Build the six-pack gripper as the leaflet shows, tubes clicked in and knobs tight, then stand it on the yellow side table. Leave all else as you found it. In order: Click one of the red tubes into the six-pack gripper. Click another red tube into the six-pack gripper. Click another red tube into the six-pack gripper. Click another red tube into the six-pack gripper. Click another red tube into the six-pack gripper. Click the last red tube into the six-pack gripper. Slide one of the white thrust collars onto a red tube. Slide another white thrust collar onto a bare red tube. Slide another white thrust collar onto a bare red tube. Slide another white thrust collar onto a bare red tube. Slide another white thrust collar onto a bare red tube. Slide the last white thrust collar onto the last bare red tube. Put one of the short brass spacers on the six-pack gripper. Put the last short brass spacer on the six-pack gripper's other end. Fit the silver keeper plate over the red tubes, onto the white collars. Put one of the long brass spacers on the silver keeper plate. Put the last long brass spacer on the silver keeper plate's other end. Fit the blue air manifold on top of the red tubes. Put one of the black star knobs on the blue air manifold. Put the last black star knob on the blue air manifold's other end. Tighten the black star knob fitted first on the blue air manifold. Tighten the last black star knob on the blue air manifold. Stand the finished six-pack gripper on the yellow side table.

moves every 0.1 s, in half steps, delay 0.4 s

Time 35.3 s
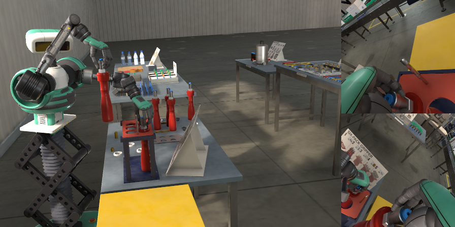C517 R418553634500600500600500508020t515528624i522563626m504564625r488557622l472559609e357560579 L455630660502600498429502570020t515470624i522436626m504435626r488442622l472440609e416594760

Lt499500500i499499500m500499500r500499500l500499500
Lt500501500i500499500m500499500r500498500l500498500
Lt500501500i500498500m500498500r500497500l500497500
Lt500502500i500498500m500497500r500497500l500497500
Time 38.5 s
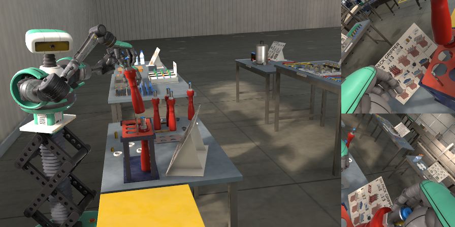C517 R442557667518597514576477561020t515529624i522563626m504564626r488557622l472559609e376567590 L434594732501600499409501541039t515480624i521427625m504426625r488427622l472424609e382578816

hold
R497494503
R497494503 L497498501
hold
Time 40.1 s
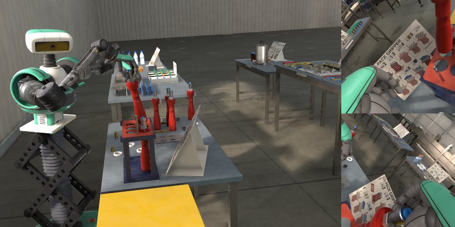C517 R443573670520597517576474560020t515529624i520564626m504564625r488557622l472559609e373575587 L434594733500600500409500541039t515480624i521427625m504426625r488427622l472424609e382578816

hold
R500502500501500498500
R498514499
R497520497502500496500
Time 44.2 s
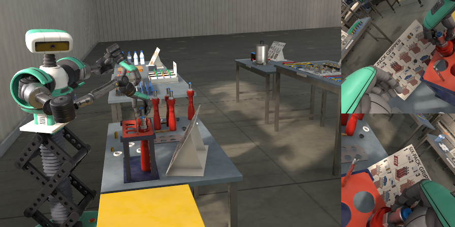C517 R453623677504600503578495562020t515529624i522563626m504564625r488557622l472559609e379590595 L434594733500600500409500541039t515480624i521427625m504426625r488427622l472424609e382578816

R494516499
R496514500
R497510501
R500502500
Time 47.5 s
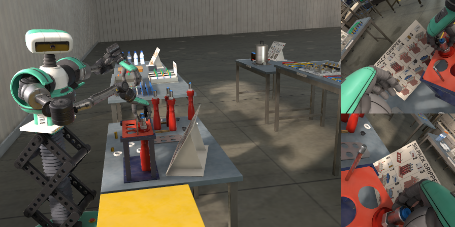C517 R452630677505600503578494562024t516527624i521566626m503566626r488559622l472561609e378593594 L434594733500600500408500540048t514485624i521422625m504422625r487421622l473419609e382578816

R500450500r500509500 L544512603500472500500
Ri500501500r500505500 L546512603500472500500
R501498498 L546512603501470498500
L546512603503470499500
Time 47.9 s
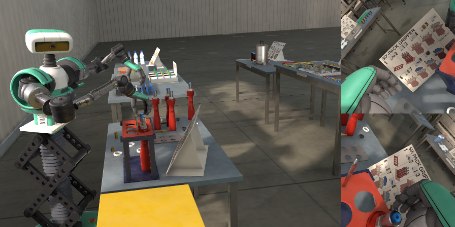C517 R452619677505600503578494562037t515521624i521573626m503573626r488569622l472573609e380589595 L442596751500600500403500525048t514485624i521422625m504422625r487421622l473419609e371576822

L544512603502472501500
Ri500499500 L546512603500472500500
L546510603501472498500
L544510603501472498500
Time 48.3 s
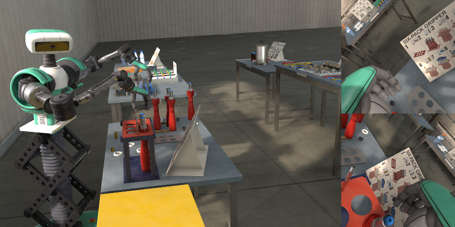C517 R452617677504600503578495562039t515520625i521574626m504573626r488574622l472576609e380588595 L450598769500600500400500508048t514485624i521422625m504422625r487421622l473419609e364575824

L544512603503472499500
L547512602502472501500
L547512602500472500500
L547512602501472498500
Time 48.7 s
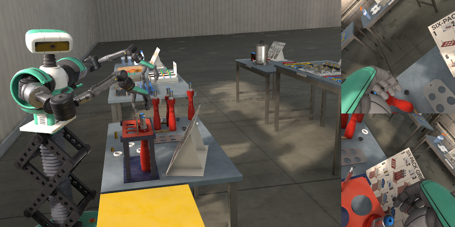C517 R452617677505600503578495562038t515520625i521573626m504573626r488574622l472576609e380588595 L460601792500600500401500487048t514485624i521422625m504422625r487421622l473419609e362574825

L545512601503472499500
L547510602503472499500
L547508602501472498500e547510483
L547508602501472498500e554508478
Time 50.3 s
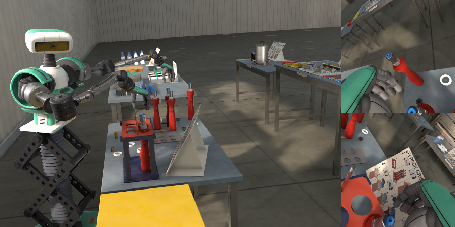C517 R452617677505600503578495562038t515520625i521573626m504573626r488574622l472576609e380588595 L486613850500600500422500437048t514485624i521422625m504422625r487421622l473419609e386581814

hold
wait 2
L496536500
L488572501
L488586503
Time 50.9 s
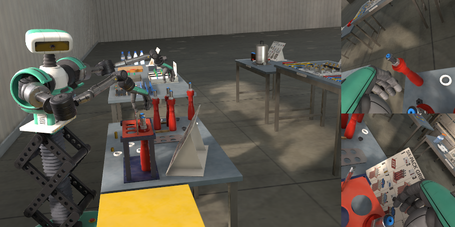C517 R452617677504600503578495562038t515520625i521573626m504573626r488574622l472576609e380588595 L486614850500600500422500437048t514485624i521422625m504422625r487421622l473419609e386581814

L495574502
L500560500
L501548498
L498528499
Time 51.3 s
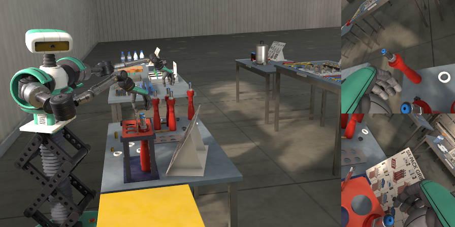C517 R452617677504600503578495562038t515520625i521573626m504573626r488574622l472576609e380588595 L484625850500600500422500437048t514485624i521422625m504422625r487421622l473419609e383584816

hold
hold
L500498500
hold
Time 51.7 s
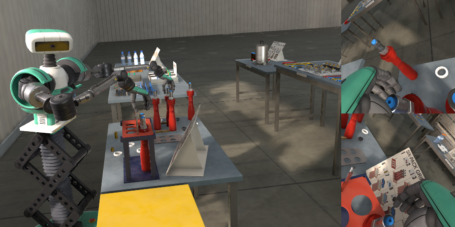C517 R452617677504600503578495562038t515520625i521573626m504573626r488574622l472576609e380588595 L485635850500600500422500438048t514485624i521422625m504422625r487421622l473419609e382586816

Lt501494500i500505500m500505500r500506500l500504500
Lt501489500i500511500m500511500r500511500l500510500
L498498499t500488500i500511500m500512500r500512500l500510500
Lt500489500i500511500m500512500r500513500l500510500
Lt500491500i500504500m500505500r500506500l500509500
Lt500503500i500504500m499500500r500505500l500505500
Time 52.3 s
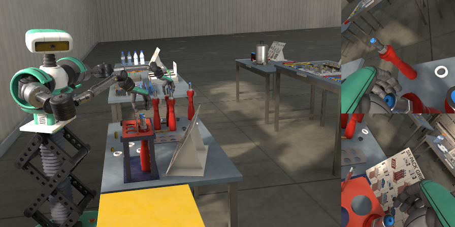C517 R452617677504600503578495562038t515520625i521573626m504573626r488574622l472576609e380588595 L485635850500600500422500437043t515482624i521424625m504424625r487424622l473421610e382586816

Lt500496498i500502499m500502499r500503500l500505500
Lt501486496i500507498m500505498
Lt502477493i500510497m500506498
Lt502483495i500508498m500505498
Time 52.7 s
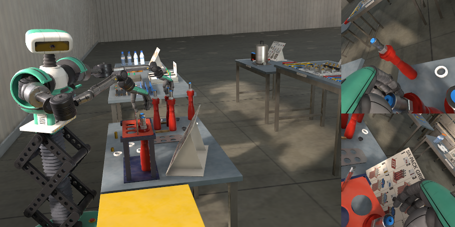C517 R452617677504600503578495562038t515520625i521573626m504573626r488574622l472576609e380588595 L484635850500600500422500437024t515473625i521434625m504434626r487437622l473434610e382586816

R498478499 Li499509497m500506498r500501500l500501500
R498442499 Lt501485496m501507498
R500410500e514456508 L502500501i499510497
R499398502e515450511
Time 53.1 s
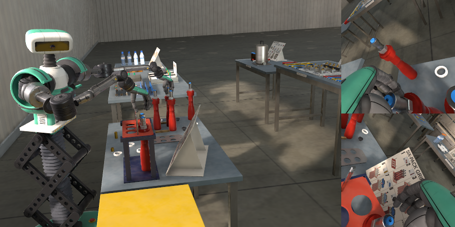C517 R452617677504600503578495562038t515520625i521573626m504573626r488574622l472576609e380588595 L484635850500600500422500437021t515471624i521435625m504435625r487440622l473437610e382586816

R499398502e514452513
R500398500e516454518
R498400499e515454520
R498398499e514454522
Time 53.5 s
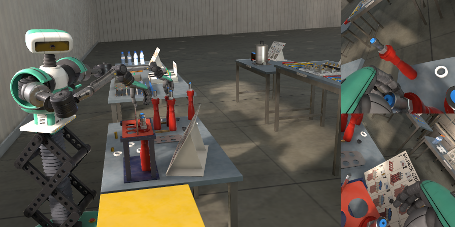C517 R452605677505600503578495562038t515520625i521573626m504573626r488574622l472576609e382581596 L485635850500600500422500437021t515471624i521435625m504435625r487441622l473438610e382586816

R499420502e508458517 L500496500
R499458502e506478511 L497492501
L498472499
L498444499t501482494i500511497m500507497
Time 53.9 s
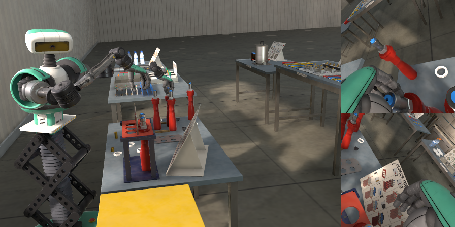C517 R452585677504600503578495562038t515520625i521573626m504573626r488574622l472576609e385572600 L485635850500600500422500437021t515471624i521435625m504435625r487441622l473438610e382586816

L501408494t502479493i499512497m500508497
L496386489501502498500t502477492i499513496m500509497
L494376484501506498500
L493376482500506500500t502476492i499515495m501510496r500502500l500502500
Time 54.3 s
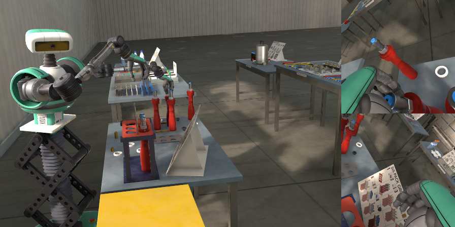C517 R452577678504600503578495562038t515520625i521573626m504573626r488574622l472576609e386569601 L484632850500600500422500437021t515471624i521435625m504435626r487441622l473438610e382585816

L494378478498508499500
L494378478498508499500
L494378480501508498500
L493378477501506498500
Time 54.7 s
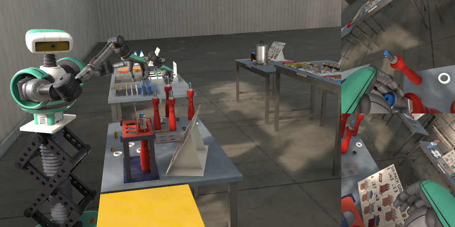C517 R452577677504600503578495562038t515520625i521573626m504573626r488574622l472576609e386569601 L484611848501600501421501439020t516470624i521435625m503435626r487441622l473438610e383580816

L493378477500506500500
L493376477500508500500
L492378474501508498500t500477492
L490380469501508498500
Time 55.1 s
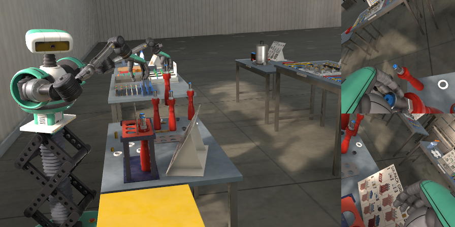C517 R452577678504600503578495562038t515520625i521573626m504573626r488574622l472576609e386569601 L483587844502600500418502443020t516470624i521435625m503435626r487443622l473440610e387574813

L486384461501510498500
L484386452501510498500
L480394441503512497500e503436469
L478400431502514496500e494442473
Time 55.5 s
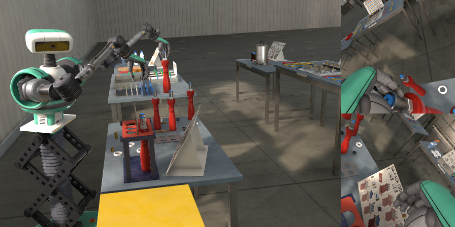C517 R452577678504600503578495562038t515520625i521573626m504573626r488574622l472576609e386569601 L481566840502600499415502447020t516470624i521435625m503435626r487443622l473440610e393565808

L474408425501514498500e492450474
L474414416499516497500e493456475
L471426406501518498500
L469442401502520496500
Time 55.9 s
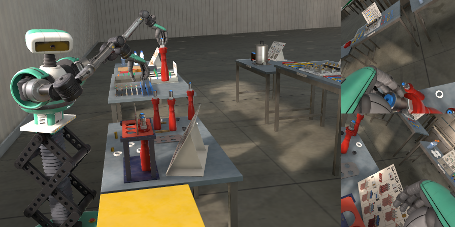C517 R452577677504600503578495562038t515520625i521573626m504573626r488574622l472576609e386569601 L478542830504600500411503454020t515470624i521435625m503435626r487443622l473440610e395549799

L466460393500524496500e491502511
L465480391498526495500e485510524
L464498388498528495500e480514531
L464516388499528497500e483522529
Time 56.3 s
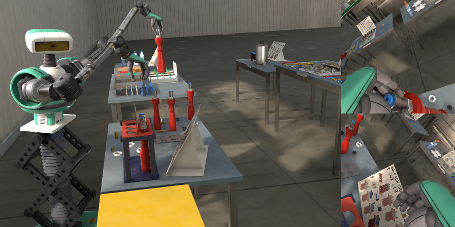C517 R452577677504600503578495562038t515520625i521573626m504573626r488574622l472576609e386569601 L473527813506600500407505465020t515470624i521435625m503435626r487443622l473440610e394543796

L466528389499528497500
L466534389497528497500
L467536391497528497500
L465536391498528495500
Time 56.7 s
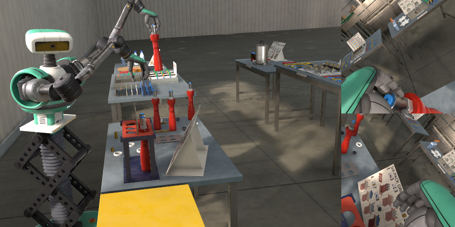C517 R452577677504600503578495562038t515520625i521573626m504573626r488574622l472576609e386569601 L467524791510600499402510482020t515470624i521435625m503435626r487443622l473440610e391546801

L465536391498528495500
L465536391498530495500
L467536391497530497500
L467536391497528497500
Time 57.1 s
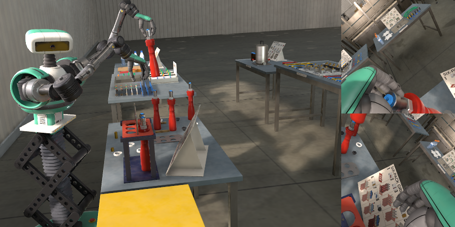C517 R452577677504600503578495562038t515520625i521573626m504573626r488574622l472576609e386569601 L461530771512599497401512498020t515470624i521435625m503435626r487443622l473440610e390551804

L467534391497528497500
L465534391498528495500e515502487
L465536391498528495500
L465534391498528495500
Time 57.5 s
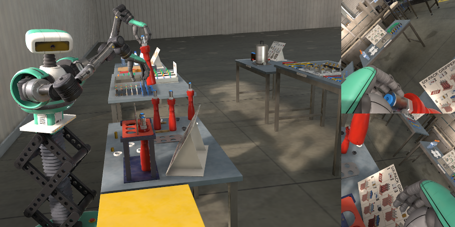C517 R452577677504600503578495562038t515520625i521573626m504573626r488574622l472576609e386569601 L454538747515599494403516520020t515470624i521435625m503435626r487443622l473440610e393555804

L465534391498528495500
L467534391500528496500t500477492m501511495
L469538401500526496500
L476546421500522496500
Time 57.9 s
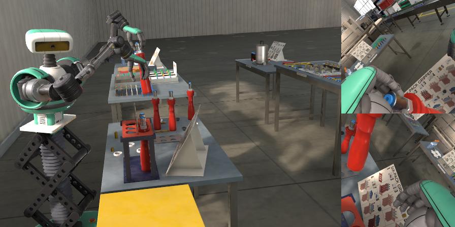C517 R452577677504600503578495562038t515520625i521573626m504573626r488574622l472576609e386569601 L447545725517598491409519538020t515470624i521435625m503435626r487443622l473440610e396556801

L483540449497514497500
L492520479
L497502497498502499500
hold
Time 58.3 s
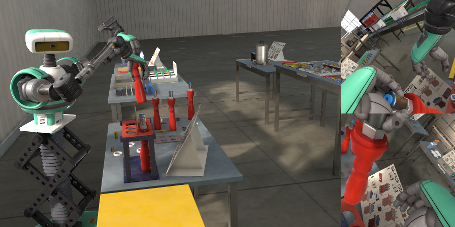C517 R452577677504600503578495562038t515520625i521573626m504573626r488574622l472576609e386569601 L441553704518598489418521554020t515470624i521435625m504435626r487443622l473440610e402557794

hold
hold
hold
hold
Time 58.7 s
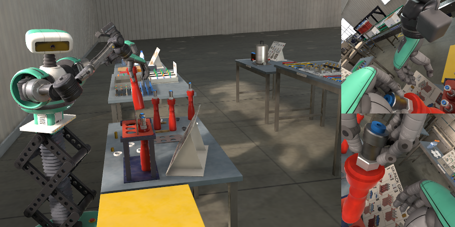C517 R452577677504600503578495562038t515520625i521573626m504573626r488574622l472576609e386569601 L439558700518597487421522557020t515470624i521435625m504435626r487443622l473440610e403558793

R498498499
hold
hold
R498500499
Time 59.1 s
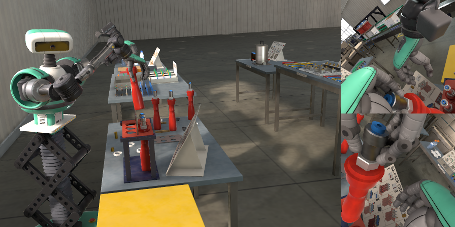C517 R452577677504600503578495562038t515520625i521573626m504573626r488574622l472576609e386569601 L440558700518597487421522558020t515470624i521435625m504435626r487443622l473440610e403558794

hold
L498500499
L499522497497500497500
L498546495496500494500
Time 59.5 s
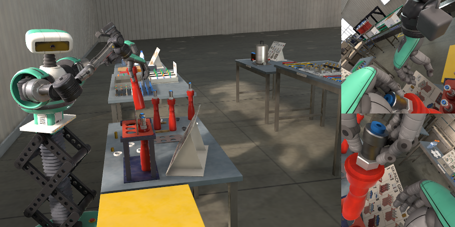C517 R452577677504600503578495562038t515520625i521573626m504573626r488574622l472576609e386569601 L440558700518597487421522557020t515470624i521435625m504435626r487443622l473440610e403558794

L500562496
L502560496
L503546497
L501528498
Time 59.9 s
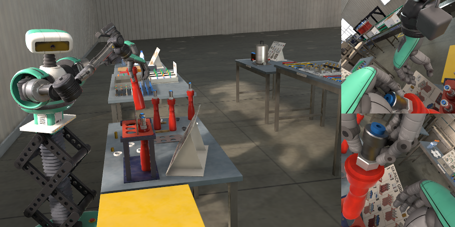C517 R452577677504600503578495562038t515520625i521573626m504573626r488574622l472576609e385569601 L440559699519597486421523557020t515470624i521435625m504435626r487443622l473440610e403559794

L498512499
hold
hold
hold
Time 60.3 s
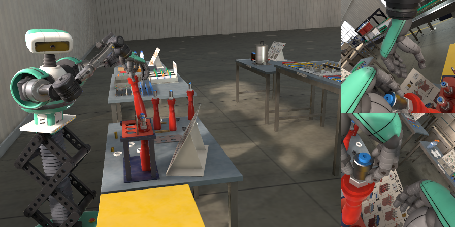C517 R452577677504600503578495562038t515520625i521573626m504573626r488574622l472576609e385569601 L440571698520597485422525557020t515470624i521435625m504435626r487443622l473440610e402565797

L500508500499500497500
L499518502
L498522504
L493514506
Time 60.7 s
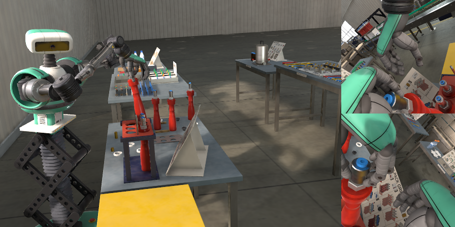C517 R452577677504600503578495562038t515520625i521573626m504573626r488574622l472576609e385569601 L440573698521597485422525557020t515470624i521435625m504435626r487443622l473440610e402565798

L488508508t500478492i500515495m501512495
L484504511
L495504502501500503500
L508506492504500506500
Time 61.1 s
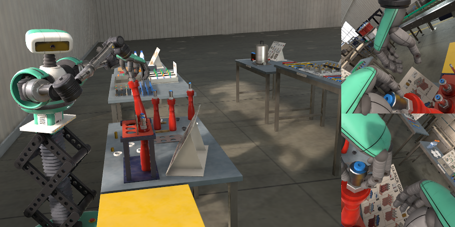C517 R452577677504600503578495562038t515520625i521573626m504573626r488574622l472576609e386569601 L440576699521597485422526557020t515470624i521435625m504435626r487443622l473440610e401567799

L520508485507500510500
L522506484508500508500
L516504489
L504500495502500501500
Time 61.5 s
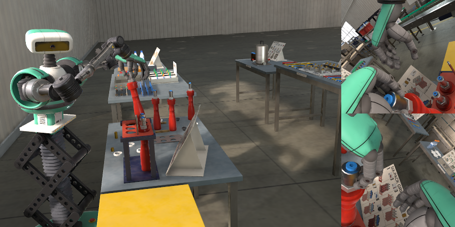C517 R452577677504600503578495562038t515520625i521573626m504573626r488574622l472576609e386569601 L438578700521597485422526557020t514471624i522436625m504435626r487443622l473440610e400568801

hold
hold
hold
hold
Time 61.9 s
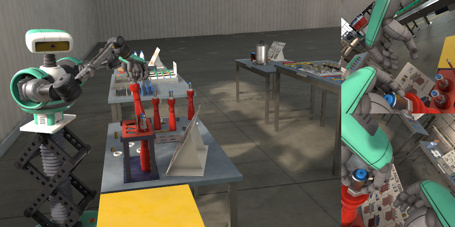C517 R452577677504600503578495562038t515520625i521573626m504573626r488574622l472576609e386569601 L442580697516598489421519558020t514471624i522436625m504435626r487443622l473440610e404567796

L520520485505500509500
L538544473511500516500
L542570468512500516500t502477493
L533582475510500511500
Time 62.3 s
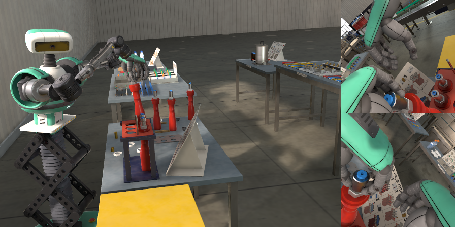C517 R452577677504600503578495562038t515520625i521573626m504573626r488574622l472576609e385569601 L442580697516598489421519558020t514471624i522436625m504435626r487443622l473440610e404567796

L517594486506500507500
L510598493503500503500
L501600498
L498598499
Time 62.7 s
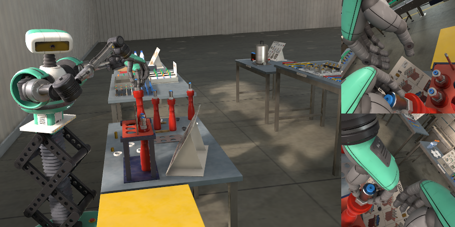C517 R452577677504600503578495562038t515520625i521573626m504573626r488574622l472576609e385569601 L449592692505600497420506559020t514471624i522436625m504435626r487443622l473440610e409570788

L497582501
L499560502
L497530501
L497510501
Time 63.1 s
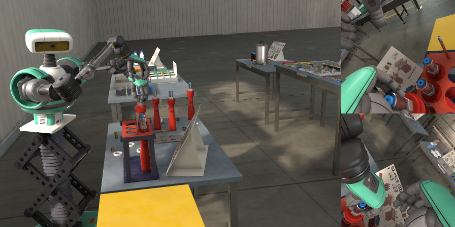C517 R452577677504600503578495562038t515520625i521573626m504573626r488574622l472576609e385569601 L450613691504600498419504559020t514471624i522436625m504435626r487443622l473440610e409578789

hold
Lt503477492
hold
L500502500
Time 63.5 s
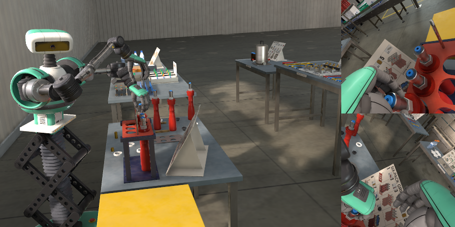C517 R452577677504600503578495562038t515520625i521573626m504573626r488574622l472576609e386569601 L450621691504600498419504559020t514471624i522436625m504435626r487443622l473440610e408582790

L497510501
L497518501
L497518501
L500512500
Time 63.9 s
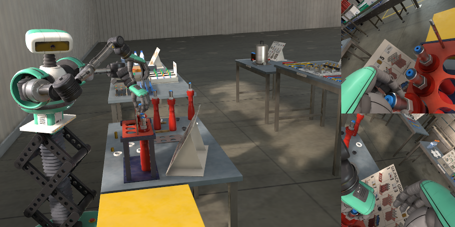C517 R452577677504600503578495562038t515520625i521573626m504573626r488574622l472576609e385569601 L450621692504600498419504559020t515471624i522436625m504436625r487443622l473440610e408582790

hold
hold
L498498499
hold
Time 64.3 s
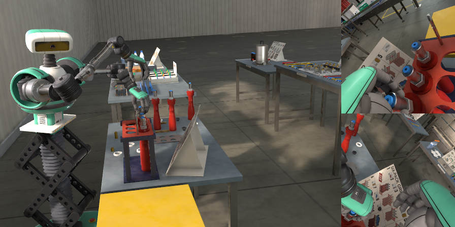C517 R452577677504600503578495562038t515520625i521573626m504573626r488574622l472576609e386569601 L450625692504600498419504559020t516471624i522436625m504436625r487443622l473440610e408583790

L498500499t502474491i499515495m501512495
L500512500t502472489i498516494
L499528502m501513494
L499532502
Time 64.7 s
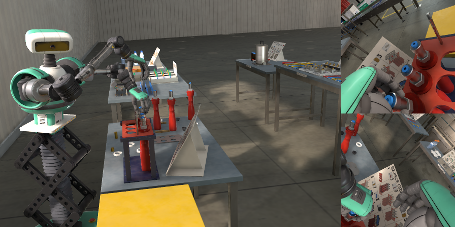C517 R452577677504600503578495562038t515520625i521573626m504573626r488574622l472576609e386569601 L450626692504600498419504559020t516471624i522436625m504436625r487443622l473440610e408584790

L497528501
L497528501t502472489i500518494
L497536501t502470488i500519494m501514494
Lt503466485i500520493m501512496
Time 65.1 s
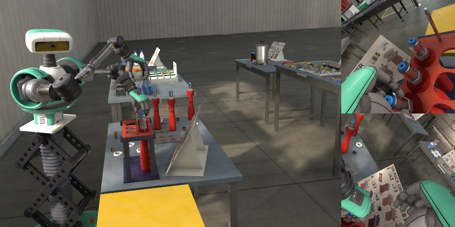C517 R452577677504600503578495562038t515520625i521573626m504573626r488574622l472576609e385569601 L450630692504600498419504559020t516470624i520435625m504436625r487443622l473440610e408586790

L497534501t504465484
hold
L498530499
L498510499
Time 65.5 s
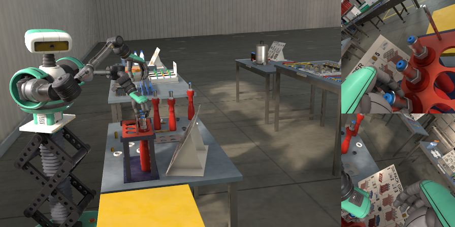C517 R451577677505600503578495562038t515520625i521573626m504573626r488574622l472576609e385569601 L450631692506600497419506559019t516469624i522436625m504435625r487443622l473440610e408586790

L498492499
L498490499t503468486
L498490499t503470487i498519493m501513495
Lt502471488i498517494m501512496
Lt502473489i498516494m501511496
